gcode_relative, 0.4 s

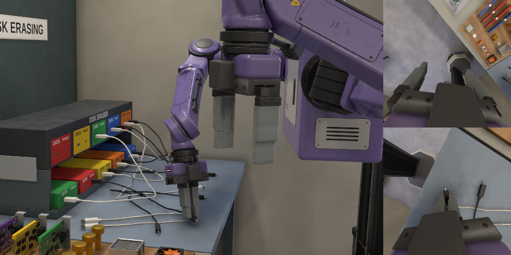R 357 7 892, -14 23 -96, 84 55 1, 11. L 257 522 1161, 0 0 -100, 48 -88 0, 94. Base. Camera 281 1201 1292, 7 -99 -16, -100 -7 2

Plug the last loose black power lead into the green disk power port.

T1 G91 G1 X9.4 Y-3.7 Z74.7 A0.0 B0.3 C-4.8 S0.0
